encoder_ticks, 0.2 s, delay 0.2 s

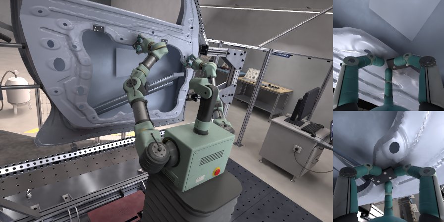R joints 88 45 -18 70 70 -74 78, 703 -502 1536, 100 1 -3, 2 -87 49, 32, tips 0 -25 133, 19 11 132, -21 12 133. L joints 116 -7 -54 54 45 -87 44, 698 -58 1646, 100 -6 -1, 2 49 -87, 23, tips 0 22 131, 16 -9 131, -16 -9 131. Torso joints 473. Base. Camera -467 632 1775, 70 -60 -38, -59 -79 15
3045,2557,1844,2841,2841,1211,2936,32,0,-25,133,19,11,132,-21,12,133,3362,1969,1431,2663,2558,1058,2543,23,0,22,131,16,-9,131,-16,-9,131,473,0,0,2048

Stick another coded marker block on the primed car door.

3046,2554,1843,2834,2838,1217,2931,17,0,-22,131,18,11,132,-17,7,130,3362,1968,1430,2663,2557,1059,2543,14,0,16,132,12,-7,133,-11,-7,133,473,0,0,2048
